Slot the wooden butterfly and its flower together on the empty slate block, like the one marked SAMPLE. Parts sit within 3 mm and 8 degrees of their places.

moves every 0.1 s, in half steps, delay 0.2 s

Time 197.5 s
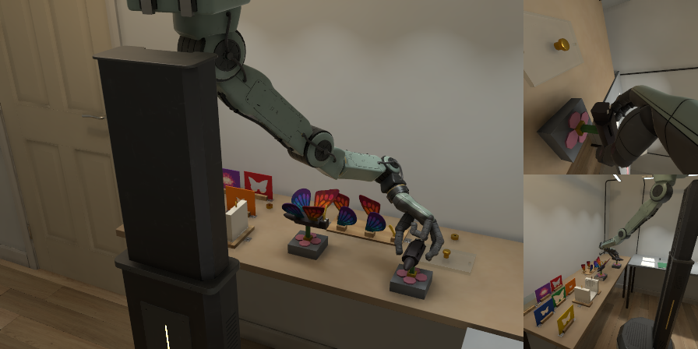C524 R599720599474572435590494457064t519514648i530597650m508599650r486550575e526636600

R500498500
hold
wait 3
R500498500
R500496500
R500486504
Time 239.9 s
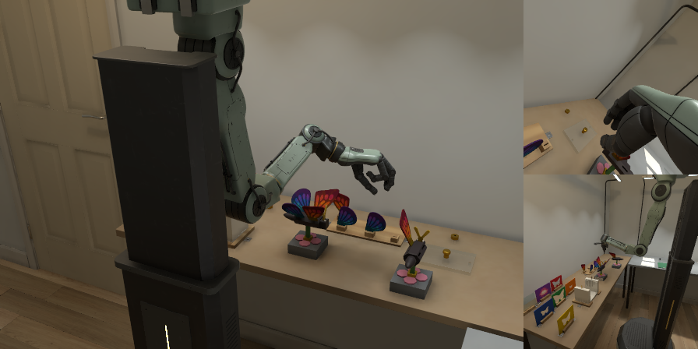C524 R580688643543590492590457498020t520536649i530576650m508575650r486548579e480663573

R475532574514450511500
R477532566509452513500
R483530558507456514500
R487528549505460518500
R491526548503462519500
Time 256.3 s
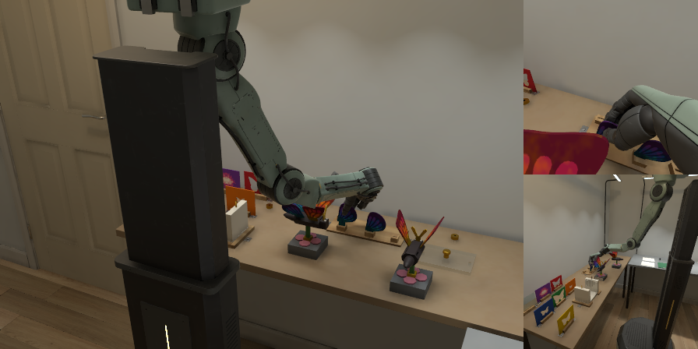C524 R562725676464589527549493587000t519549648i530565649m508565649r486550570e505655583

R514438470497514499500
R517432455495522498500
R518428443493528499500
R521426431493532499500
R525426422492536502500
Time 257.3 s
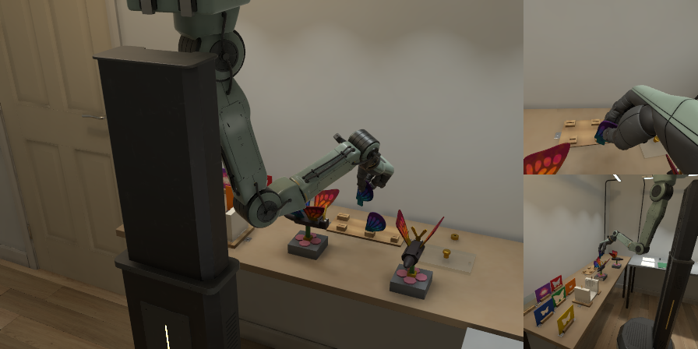C524 R573689645478592533586502551000t519549648i530565649m508565649r486551568e488662567

R539464392497548517500
R543476390497550520500
R549486389498550521500
R557500392498550523500
R563514396498550526500
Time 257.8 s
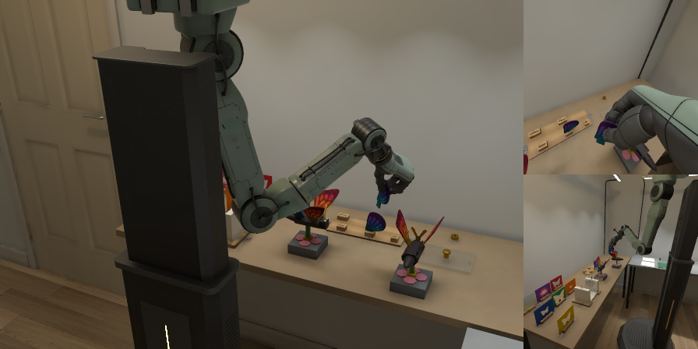C524 R583679616482590540598516507000t519549648i530565649m508565649r486551568e491662563

R571530405498548526500
R574546417498546526500
R570558435496540522500
R560560456496532518500
R541556475495522512500
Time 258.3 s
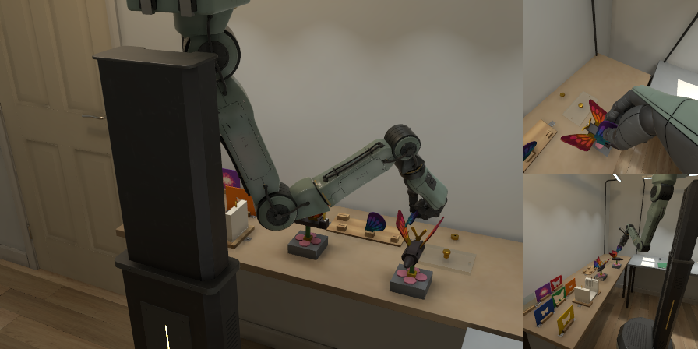C524 R599684592481586548587537468000t519549648i530565649m508565649r486551568e503659561

R521548489496514506500
R503538501
R493526504497502499500
R492514502
hold
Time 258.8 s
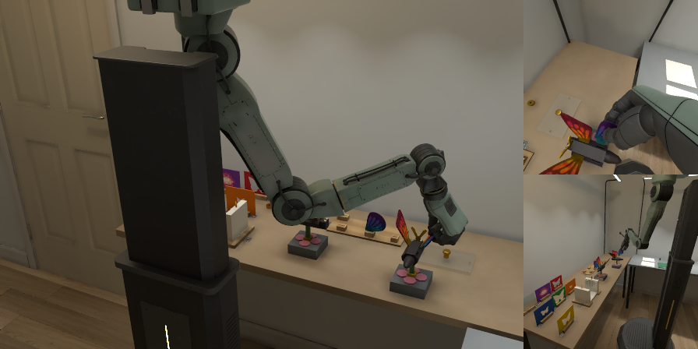C524 R608699586481585550575545452000t519549648i530565649m508565649r486551568e509656561

Rt502524490r500501500
hold
hold
hold
R498502501503496501500
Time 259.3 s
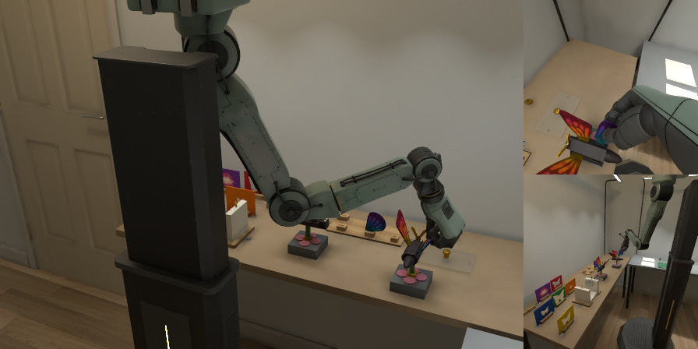C524 R608700586482585549575544451000t519549648i530565649m508565649r486552567e509656561

R496504500505494502500
R496506500504496500500
R496506500
R497506499
R498506501
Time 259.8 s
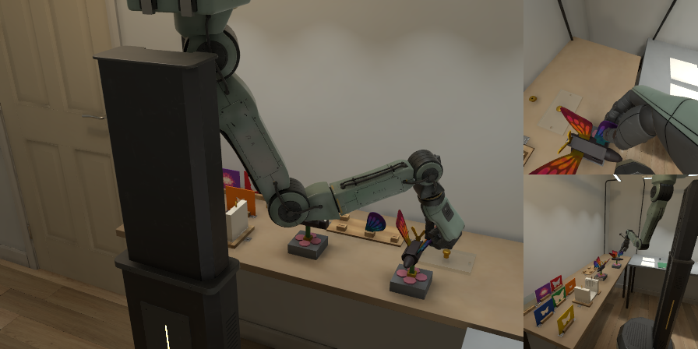C524 R607701586480584551577546455000t519549648i530565649m508565649r486552568e508657560

R498508501
R498508501
R495508496504500498500
R492508493509500495500
R491508491511500495500
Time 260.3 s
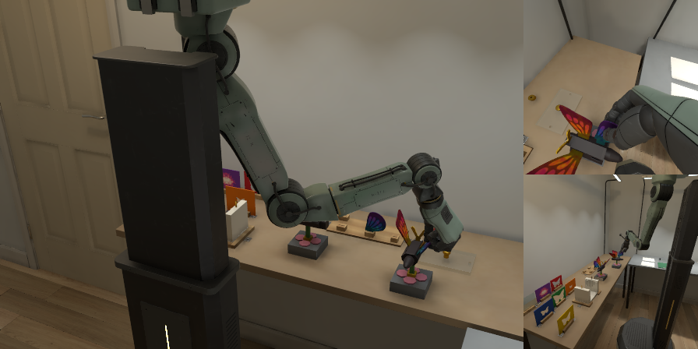C524 R606703586480584551577546455000t519549648i530565649m508565649r486552568e508657560

R488510490511500495500
R489512492512500494500
R490512494511502495500
R490512498505500497500
R490514503
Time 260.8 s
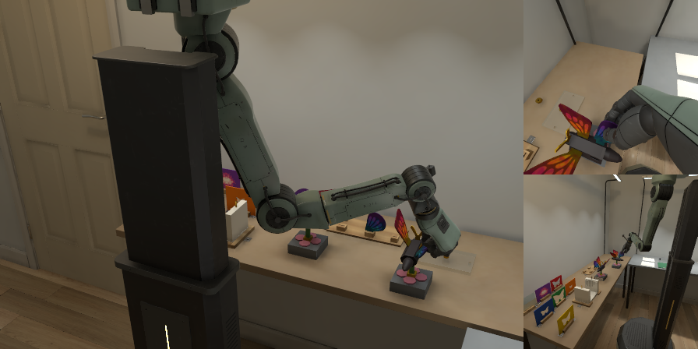C524 R605704584485579559579546459000t519549648i530565649m508565649r486552568e502659558

R492516506
R494514505
R495510503
hold
hold
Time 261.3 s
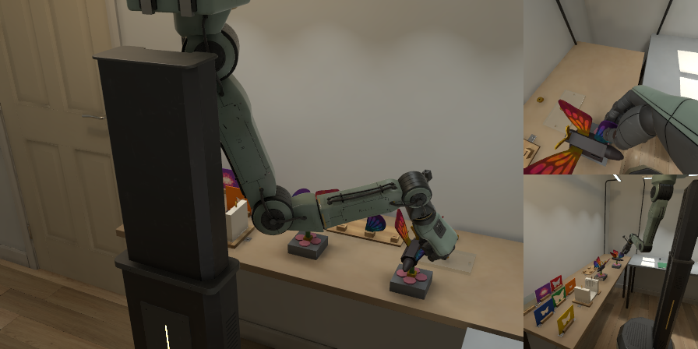C524 R603707584485578560580546460000t519549648i530565649m508565649r486552568e499660557

hold
R497506504t501518493i498490496m499490495
R497504504t500506498i499497499m500497499
R499502503t500499500i500501500m500501500
hold
R498502501i500501500m500501500
R500498500t500500499i500501500m500501500
Rt500498500i500503500m500503500
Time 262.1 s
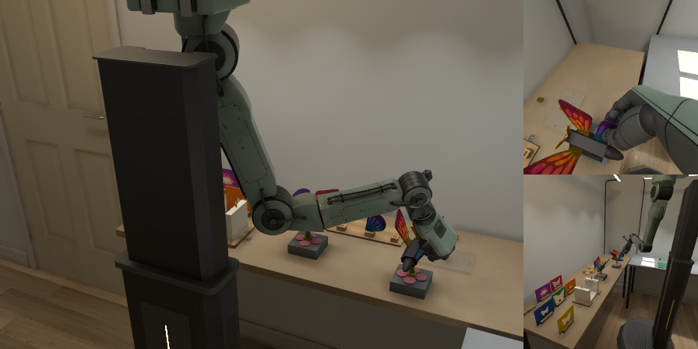C524 R603707584485578560579546460001t519547648i530567650m508567650r486552568e499660557

R502496499t500492500i500507500m500507500r500499503
R504488494t500490500i500509500m500508500r500499506
R506478490t500492500i500506500r500499506
R512466485r500499507
R516458483502500499500r500499506
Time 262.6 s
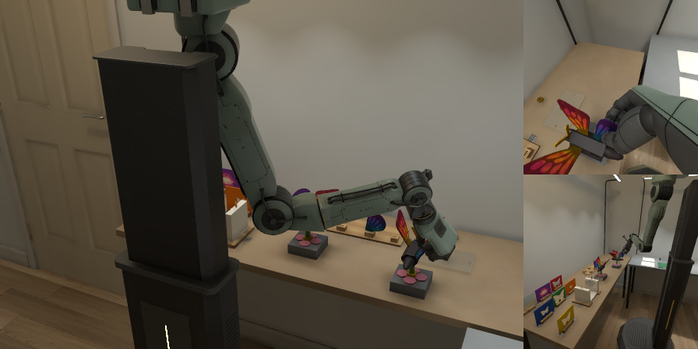C524 R603706584485578560580546460013t519541648i530573650m508573650r486551570e500660557

R516450496504496494500r500498505
R515444517502490486500
R505446549502480474500
R494452580502470465500
R483464599500462460500
